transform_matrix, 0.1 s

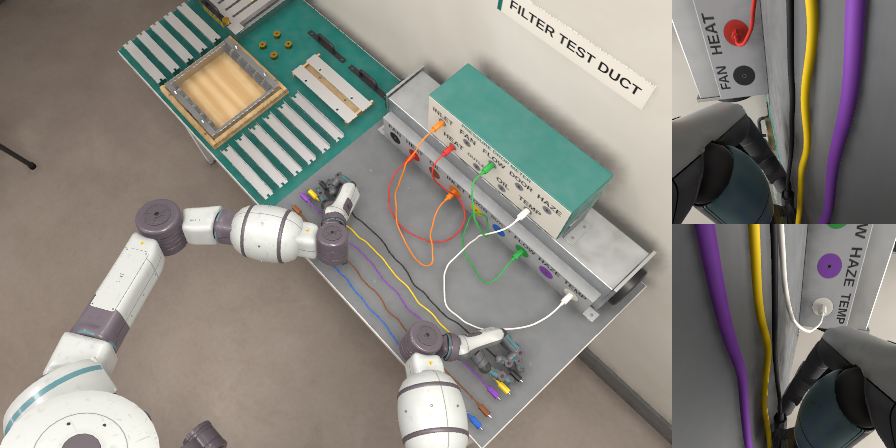R 889 -358 14, 6 -87 -48, 100 3 8, 5, tips 20 40 153, 23 77 155, 9 54 93. L 893 332 14, 2 88 -48, -100 -2 -8, 5, tips 20 -39 153, 24 -74 155, 9 -55 93. Base. Camera 546 -370 1479, 18 37 -91, 75 -65 -12
right matrix: 0.053 0.997 0.063 0.889 0.487 0.029 -0.873 -0.358 -0.872 0.077 -0.484 0.014; gripper: 0.005; thumb: 0.020 0.040 0.153; index: 0.023 0.077 0.155; middle: 0.009 0.054 0.093
left matrix: 0.081 -0.997 0.019 0.893 -0.476 -0.022 0.879 0.332 -0.876 -0.080 -0.476 0.014; gripper: 0.005; thumb: 0.020 -0.039 0.153; index: 0.024 -0.074 0.155; middle: 0.009 -0.055 0.093
base: 0.000 0.000 0.000

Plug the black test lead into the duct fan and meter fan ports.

right matrix: 0.054 0.997 0.064 0.890 0.488 0.029 -0.873 -0.358 -0.871 0.078 -0.484 0.013; gripper: 0.000; thumb: 0.021 0.045 0.153; index: 0.024 0.073 0.155
left matrix: 0.082 -0.996 0.022 0.894 -0.477 -0.020 0.879 0.332 -0.875 -0.082 -0.477 0.013; gripper: 0.000; thumb: 0.022 -0.044 0.153; index: 0.025 -0.069 0.155; middle: 0.009 -0.055 0.092
